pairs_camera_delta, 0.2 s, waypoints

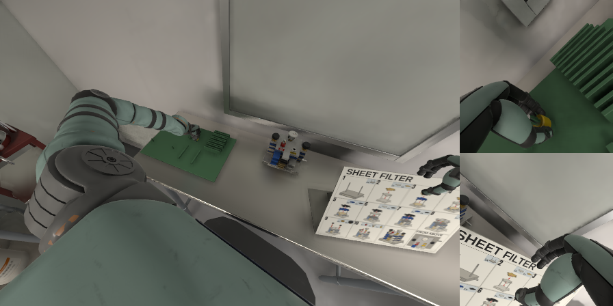R 469 69 366, 1 60 80, 53 -68 50, 43, tips 12 12 104, 18 67 105, 3 67 106. L -184 -85 852, 0 59 81, -30 77 -57, 15, tips 13 -24 104, 17 -51 105, 3 -51 105. Base. Head 33 54. Camera 673, 0 -59 -81

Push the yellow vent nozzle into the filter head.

R: grip=+1 thumb thumb_x=+0 thumb_y=+0 thumb_z=+0 middle middle_x=+0 middle_y=+1 middle_z=+0 | L: position x=+0 y=-3 z=-4 grip=-14 thumb thumb_x=+1 thumb_y=-8 thumb_z=-2 index index_x=+0 index_y=+6 index_z=-1 middle middle_x=+0 middle_y=+4 middle_z=-2 | base forward=+0 left=+0 turn_left=+0.0 | head pan=-0.1 tilt=+0.0
